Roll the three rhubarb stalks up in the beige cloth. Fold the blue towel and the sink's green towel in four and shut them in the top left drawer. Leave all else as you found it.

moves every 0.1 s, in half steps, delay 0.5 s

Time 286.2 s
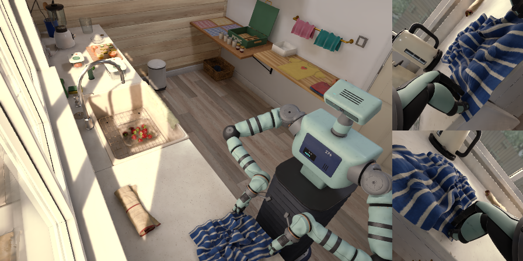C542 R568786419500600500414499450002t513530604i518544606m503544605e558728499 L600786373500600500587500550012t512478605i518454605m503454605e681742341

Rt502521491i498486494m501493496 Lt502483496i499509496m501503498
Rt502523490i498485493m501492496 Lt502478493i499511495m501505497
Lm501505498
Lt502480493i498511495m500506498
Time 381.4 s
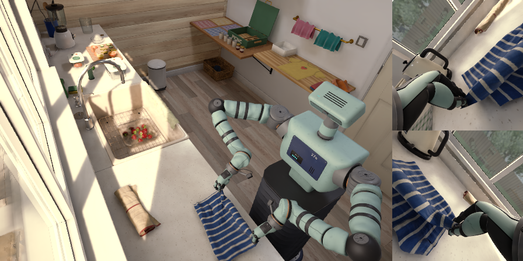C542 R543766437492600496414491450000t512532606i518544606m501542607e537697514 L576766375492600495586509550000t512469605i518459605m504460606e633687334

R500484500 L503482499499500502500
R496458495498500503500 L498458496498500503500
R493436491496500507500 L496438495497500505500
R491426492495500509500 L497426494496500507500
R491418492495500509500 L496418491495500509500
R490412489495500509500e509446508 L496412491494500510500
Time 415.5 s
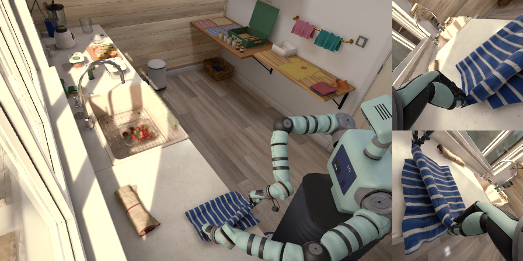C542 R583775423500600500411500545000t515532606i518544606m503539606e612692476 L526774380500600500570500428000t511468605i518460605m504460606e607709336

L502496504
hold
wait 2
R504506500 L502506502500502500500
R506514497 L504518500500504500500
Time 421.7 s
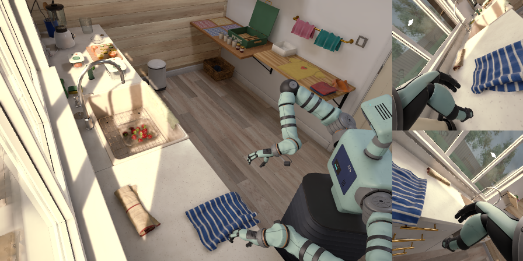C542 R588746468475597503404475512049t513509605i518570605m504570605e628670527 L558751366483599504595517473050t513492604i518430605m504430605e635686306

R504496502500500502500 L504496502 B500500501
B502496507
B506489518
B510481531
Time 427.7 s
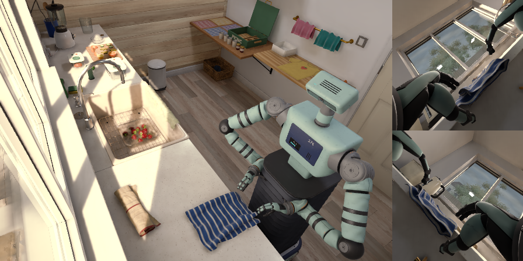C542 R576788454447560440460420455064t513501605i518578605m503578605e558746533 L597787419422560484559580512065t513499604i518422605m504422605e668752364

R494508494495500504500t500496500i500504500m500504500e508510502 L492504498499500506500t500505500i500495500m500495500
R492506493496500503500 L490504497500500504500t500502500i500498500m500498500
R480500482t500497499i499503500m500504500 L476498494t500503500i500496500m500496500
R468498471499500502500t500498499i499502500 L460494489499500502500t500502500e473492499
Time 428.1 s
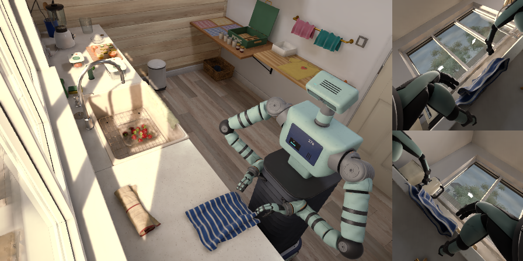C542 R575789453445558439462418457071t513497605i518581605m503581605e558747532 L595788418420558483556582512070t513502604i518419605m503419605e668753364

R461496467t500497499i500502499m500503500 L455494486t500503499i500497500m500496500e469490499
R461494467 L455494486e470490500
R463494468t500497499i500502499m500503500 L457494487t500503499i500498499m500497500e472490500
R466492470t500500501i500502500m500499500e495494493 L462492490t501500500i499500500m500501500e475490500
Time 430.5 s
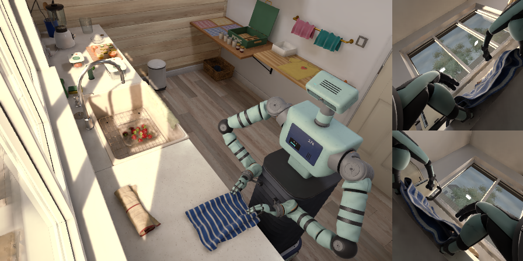C542 R566784445444554437464416460059t513502605i517574606m503573605e556744531 L583784415418554483553584511056t513493605i517424606m504426605e661750363

Rt500503500 Lt500496500i500502500m500502500
Rt500503500i500498500m500498500 Lt500501500i500501500
Rt501509499i500494499m500495499
Rt500501500i500499500m500499500
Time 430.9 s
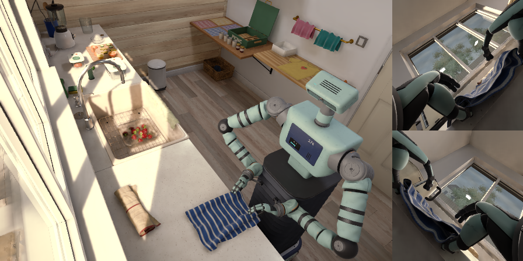C542 R566783445444554437464416460051t513506605i517570606m504569605e556744531 L583783415418554483553584511050t513491605i517428605m504429605e661750363

Ri500501500m500501500
R504498500 L503498499
Rm500502500
hold
hold
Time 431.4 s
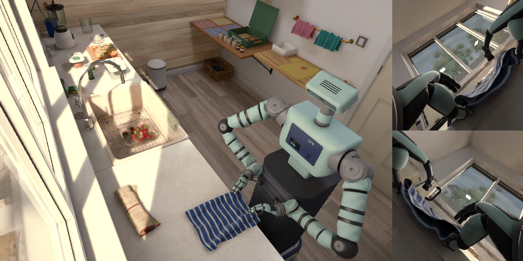C542 R566783445444554437464416460041t513512605i517566605m504566605e556744531 L583783415418554483553584511046t513490605i517431605m504431605e661750363

R501498503t500502500i500499500m500499500 L502500501t500499500
R503500504t500508499i500495499m500497499 L503500502t500494500i500504500m500502500
R503502504t500505500i500495500m500495500 L505500503t500498500i500502500
R505502503t500505500m500498500 L506502501t500496500i500505500m500505500
R505502503t500501500 L504502500t500496500i501505500m500505500
Rt500504500i500495500m500495500 L503502502m500505500
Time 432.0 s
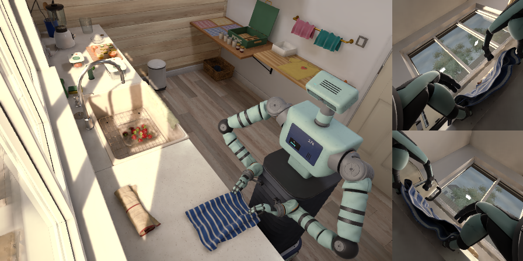C542 R566784445444554437464416460046t513510605i517568605m504569605e556744531 L583783415418554483553584511046t513490605i517431605m504431605e661750363

R503500504t500504500m500495500 L503502502t500496500i500505500m500505500
R504502505t500504500i500495500e498500495 L504502500t500496500i500505500m500505500
Rt500504500i500495500m500495500 L506502501t499496500i500505500m500505500
R503500502t500504500i500495500m500495500 Lt499495500i500505500m500505500
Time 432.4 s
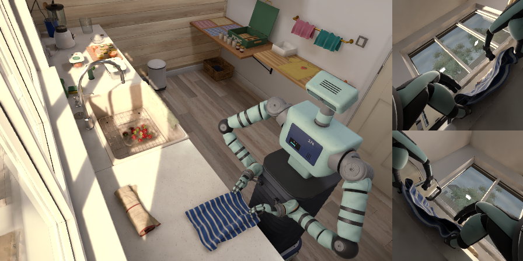C542 R567784445444554437464416460036t513516605i517564605m504565605e557745532 L584784415418554483553584511039t513486605i517435605m504434605e662750363

R505502503t500505500i500495500 L503500502t500495500i500505500m500505500e495498502
R504502505t500505500i500495500m500495500 L505502503t500495500i500505500m500505500
R503500504t500505500i500495500m500495500 L505502503t500495500i500506500m500505500
R503502504t500505500i500495500 Lt500495500i500506500m500505500
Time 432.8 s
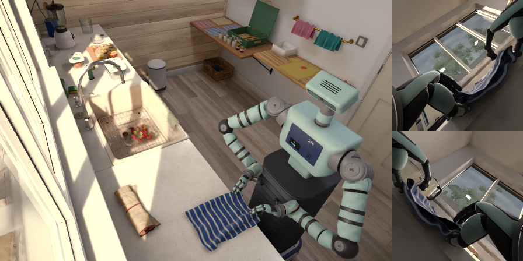C542 R567785446444554437464416460028t513519605i517559605m504561605e556745531 L585785415418554483553584511028t513482605i518441605m504440605e662751364

R503502502t500505500i500494500m500495500 L504500500t500495500i500506500m500505500
R503500502t500505500i500494500m500495500 L506502501t500495500i500506500m500505500
R505500503t500505500i500494500m500495500 L505502503t500494500i500506500m500505500
R504500505t499505500i500494500m500495500 L503502502t500494500i500506500m500505500
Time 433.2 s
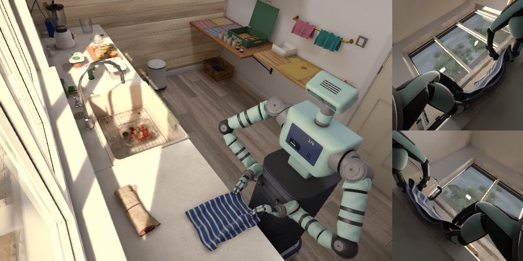C542 R568786447444554437464416460017t513524605i517553605m504555605e557745531 L585786415418554483553584511017t513476605i518447606m504446605e662751364

Rt499505500i500494499m500495500 Lt500494500i500507499m500505500
R502498501t500506500i500493498m500495500 Lt500493500i500507498m500506500
Rt500507499m500494500 Lm500506499
Rt500503499i500497499m500494500 Lt500496498i499503499m500507499
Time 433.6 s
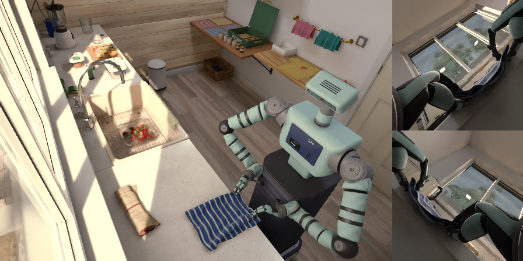C542 R568787447444554437464416460005t513530605i517546606m504549605e558746532 L586787416418554483553584511006t513471605i518453606m504452605e663751364

Rm500494499 Lt501486496i498507497m500505497
Rt501514496i499492497m500497498 Lt502476493i498513495m500508496
Rt502523492i498488495m500495496 Lt503469489i498517492m500510494
Rt503529489i498484493m501494495 Lt503469488i497516492
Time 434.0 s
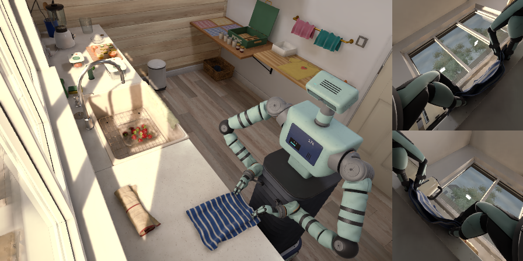C542 R568787447444554437464416460000t512531606i518543606m504544606e558746532 L586787416418554483553584511001t512470606i519457606m504455607e663751364

Lt503469488m501511495
Lt504469488
R500494500504500497500 L501494498500498496500
R498484499509502491500 L498486499502498488500i497518492
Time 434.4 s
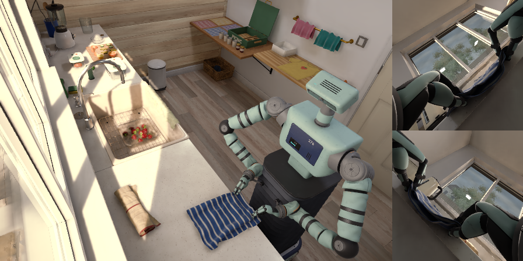C542 R568787447444554437464416460000t512531606i518542605m503541606e558746532 L586787416418554483553584511000t513470607i520459605m503457607e663751364

R498474499514504487500 L498476499506498481500
R498468499519504483500 L498470499506496476500
R499466497520504481500 L497466501506496473500e490478485
R499466497520502481500e479468497 L497466501506498473500e485476485
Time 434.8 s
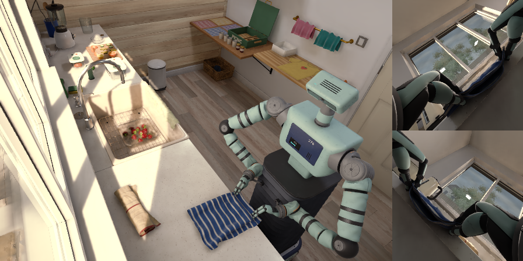C542 R568787447444555438463416459000t512533606i517543606m505543606e557746532 L587787416418555483553584511000t511468606i518457606m501458606e663751364

R498466499520502481500e480466495 L497466501506498473500e486480488
R497464498520504481500e481468496 L497464498506496473500e487482490
R497462496520502481500 L497462498507496472500e486482492
R497462496521502479500 L496462500508498473500e482482492
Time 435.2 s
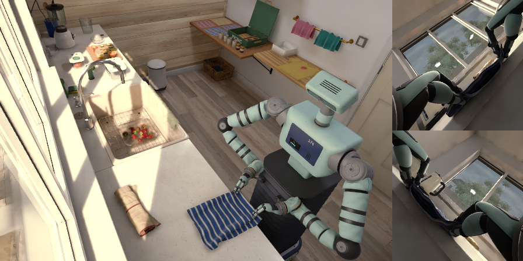C542 R568782447450568446453426451000t512533606i518543606m505543606e554741533 L586783415428568483566574516000t512469606i519458606m501458606e662747361

R497462498521502479500 L496462500508498473500e478482494
R497462496521502479500 L496462500507498472500e474482497
R496460495521502479500 L496462500507498472500e471480498
R495462497520502481500 L497462498507498474500e471478498
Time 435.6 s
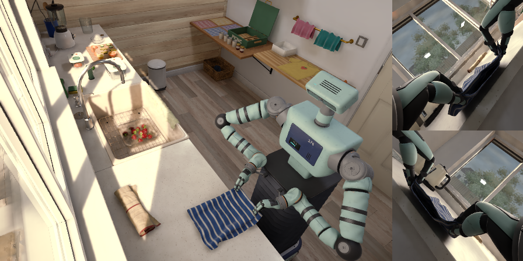C542 R567776447460582459442443442000t512533606i518543606m505543606e550733532 L585776415445582485579557520000t512468606i519458606m501458606e659743358

R497462498519502483500 L497460498507498474500e470476497
R497460498517504482500 L495460497506498476500e467472498
R495456497515504481500 L495458497508496477500e466464495
R493456496513502480500 L495456497510496478500
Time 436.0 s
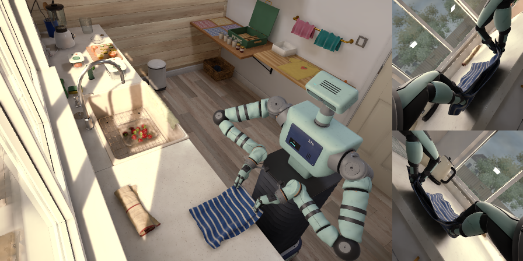C542 R567768446473593473434462435000t512533606i518543606m505543606e546724530 L585768415464593490589538524000t512468606i519458606m501458606e653738357

R493456496513502480500 L495456497512498479500
R495458497512502482500 L495458497511498481500
R495462497509502484500 L495462497510498483500
R497466498508502486500 L497466498508498486500
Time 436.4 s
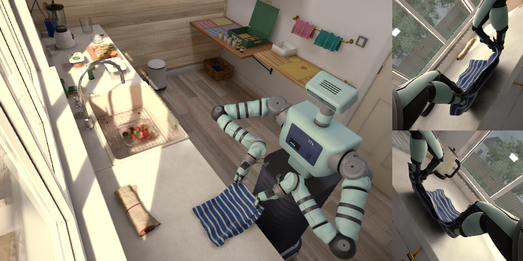C542 R566760446487598487429481433000t512533606i518543606m505543606e543714526 L584760414482598495594519528000t512468606i519458606m501458606e646732357

R498474499506502490500 L498474499506500490500
R500486500503500495500
hold
hold
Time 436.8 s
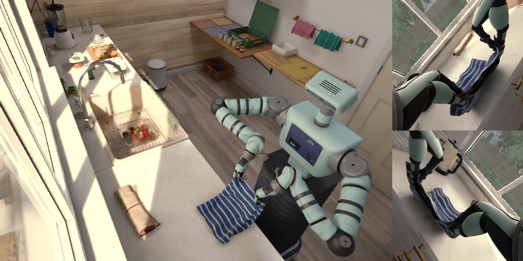C542 R564751445501600496426498433000t512533606i518543606m505543606e541703526 L582751413497600503595502530000t512468606i519458606m501459606e641722355

R505486503505502496500 L508484502501498494500
R509472505507504492500 L511470504503496490500
R511464509509504489500 L511464504507496488500
R513462510510504487500 L513464505508496486500
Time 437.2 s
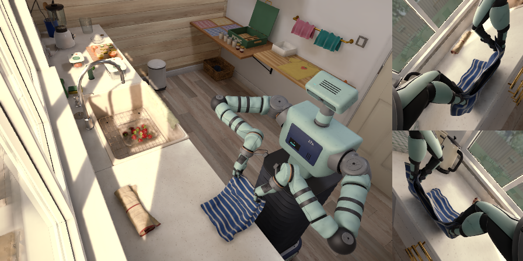C542 R564747445507600499426505433000t512533606i518543606m505543606e541700526 L582747413503600507595495531000t512468606i519458606m501459606e640718354

R512468507507502488500 L513468505505498487500
R510478506506502490500 L513478505504498489500
R509494508507502492500 L513494505505498491500
R511510509504500493500 L510508506504500493500
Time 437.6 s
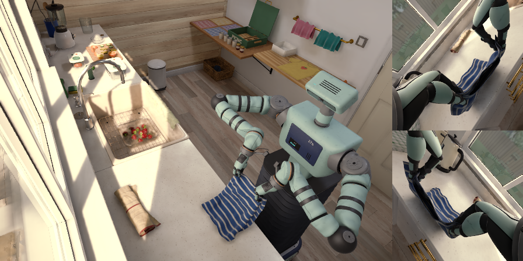C542 R565743445512599503425510435000t512533606i518543606m505543606e541694525 L583743414508599509594490532000t512468606i519458606m501459606e638712354

R512522507503500495500 L510520506503500495500e502524501
R510528506503500495500 L510528506503500495500e503534504
R509532505503500495500 L510532506503500495500
R505532503503500495500 L506532501503500495500
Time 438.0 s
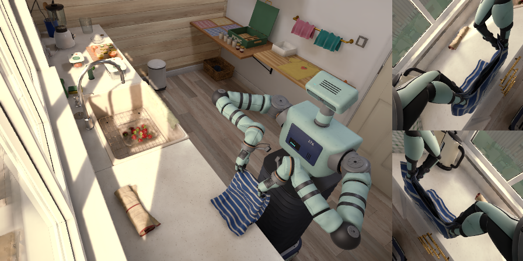C542 R568738447520598508425520437000t512533606i518543606m505543606e541690525 L586738415517598514592480534000t512468606i519458606m501459606e637706353

R497530498505500491500 L497532496505500491500
R488530493509500489500 L488530493507500488500
R476530489510502487500e500534491 L477528487506498485500
R469530482511502485500 L467528481507498483500
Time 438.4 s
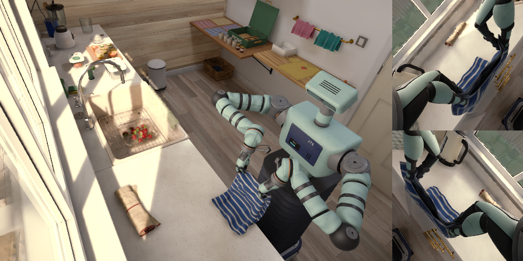C542 R570743448525596510426526438000t512533606i518543606m505543606e541694525 L588744416521596516591475533000t512468606i519458606m501459606e638711354

R465528480512500484500 L465528480508500482500
R465526480511500485500 L466526479507500483500
R469526482510500487500 L470524481508500486500
R470524483509502489500 L470524483507498488500e486522517
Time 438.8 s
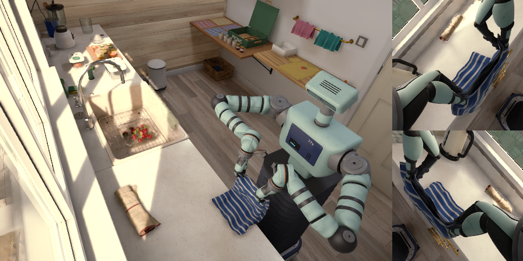C542 R568751447532594515428534440000t512533606i518543606m505543606e541700523 L587751415529594520588466532000t512468606i519458606m501459606e638717355

R470522483509502489500 L470524483505498487500e482522520
R469522485507502488500 L471524482505498487500
R470522483507502488500 L471522482507500488500
R472522484506500490500 L474520485506500490500
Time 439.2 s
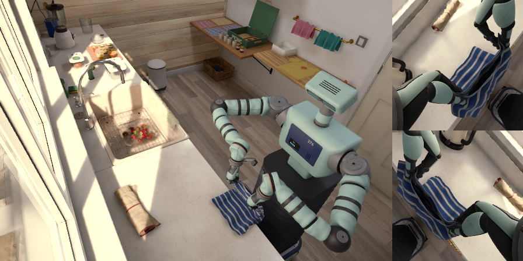C542 R561757443543587522433548443000t512533606i518543606m505544606e541705519 L579758411541587526583452530000t512468606i519458606m501459606e636721357

R477518487507500492500 L477516487505498491500
R483512490506502494500 L483512490504498493500
R491504495 L491504495
hold
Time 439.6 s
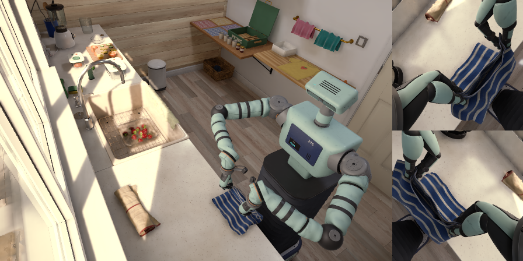C542 R554763439552581527438558448000t512533606i518543606m505544606e542709513 L572763407550581531576442528000t512468606i519458606m501459606e632724362

hold
hold
R502498501 L503498499
R498502499501500498500 L499502497501500498500
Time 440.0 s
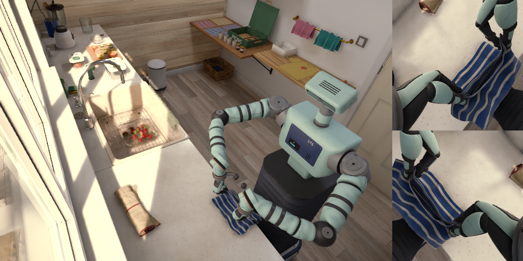C542 R549767436558576531441565451000t512533606i518543606m505544606e543711509 L567767404555576535572436526000t512468606i519458606m501459606e628725364

R492508498503500495500 L494508494501500494500
R489512496506500494500 L491512492502500492500
R485516494507500492500 L487516490503500490500
R485520494507498492500 L485520489503500490500
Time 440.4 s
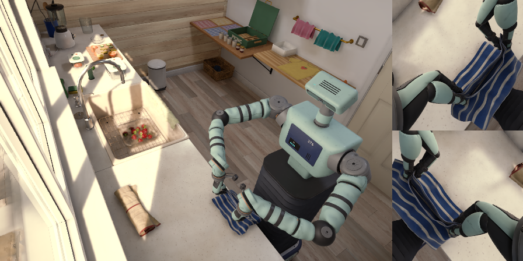C542 R549767436557576530441564451000t512533606i518543606m505544606e543711509 L567767404555576535572436526000t512468606i519458606m501459606e629725364

R487522495507500492500 L486520492503500490500
R487522495508500493500 L491522492503500490500
R489524496508500493500 L492524493503500490500
R492526498507500492500 L493526496503502490500
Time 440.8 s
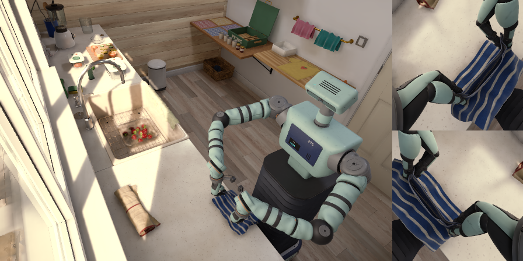C542 R547770435561573532444568453000t512533606i518543606m505544606e544713505 L565770403558573536569432525000t512468606i519458606m501459606e626725367

R494526499507500492500 L493524496503502490500
R496518500506498494500 L497518496502500492500
hold
R501500503
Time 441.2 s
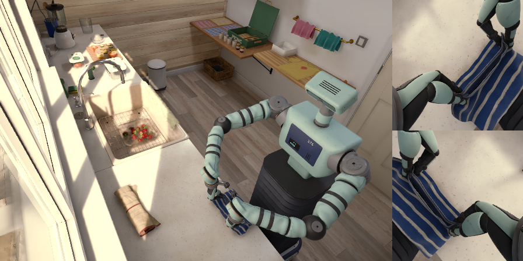C542 R544775433565566537449574457000t512533606i518543606m505544606e547716498 L562775401564566539563426523000t512468606i519458606m501459606e621727372

hold
hold
R503496504t502523490i498485493m499493496 Lt503473490i497515493m503507496
R503494504t501510496i500496498m499502498 Lt502487496i499504498m502499498
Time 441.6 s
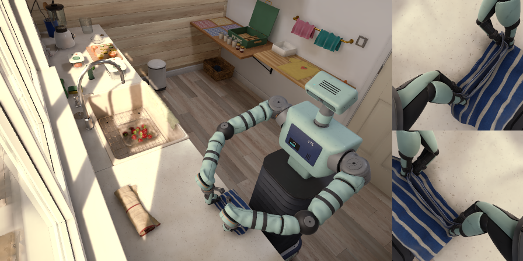C542 R542780432569561539453579460000t512533606i518543606m505544606e550719493 L561780400569561540558421521000t512468606i519458606m501459606e618728377

R504494505t500493499i500510500m499512500 L503494502t501505498i499489500m501487499
R504494505t500485499i500516500m500513500 L505494503t500514498i499485500m500484499
R504494505t500483499i499517499m500515500 L506494501t500517498i499481500m500484499
R505494503t500488499i499511499m500508499 L505494503t500513499i499489499m500490500
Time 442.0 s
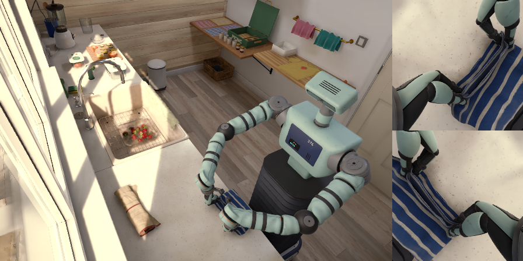C542 R542780432569561540453579460000t512533606i518543606m505544606e550719493 L561780400569561540558421521000t512468606i519458606m501459606e618728377

R505494503t500495500i499504500m500504500 L505494503t500505500i499496499m500496500
R504494505t500499500i499500500 L505494503
R504494505i500499500 L505494503i500501500m500501500
R505494503 L506492501
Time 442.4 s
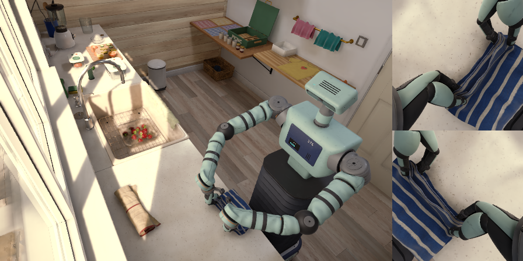C542 R542780433569561540453579460014t513527605i519553606m504554606e549719494 L561780400569561540558421521014t513473605i518447606m503446605e619727376

R505492503 L506492501
L505492503
R503492502
R502492501 L502492501
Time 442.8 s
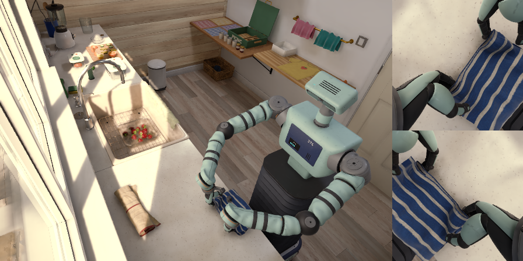C542 R543779433569561540453579460029t513518604i518560605m504560605e549718495 L562779400569561540558421521029t513482604i517440605m503440605e619727375

R496492500 L495492497
R489492496 L488492493
R481490489 L481490489
R477490485 L476490486
